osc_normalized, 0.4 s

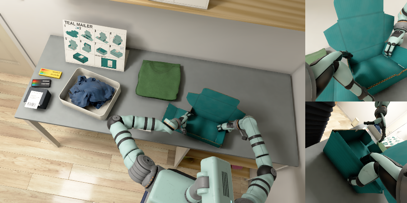R 539 -113 34, 0 0 -100, -16 99 0, 27, tips 13 19 104, 17 59 105, 3 58 106. L 467 99 95, 7 -58 -81, -100 -4 -6, 81, tips 13 25 94, 18 -104 95, 4 -105 96. Base. Camera -124 168 1496, 41 13 -90, 39 -92 5

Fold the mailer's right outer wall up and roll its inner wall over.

[0.000, 0.000, 0.000, 0.000, 0.000, 0.000, 0.37, 0.000, 0.000, 0.000, 0.000, 0.000, 0.000, 0.000, 0.000, 0.000, 0.086, 0.015, 0.012, 0.165, -0.113, -0.400, -0.99, 0.000, 0.000, 0.000, 0.000, 0.000, 0.000, 0.000, 0.000, 0.000, 0.000, 0.000, 0.000]
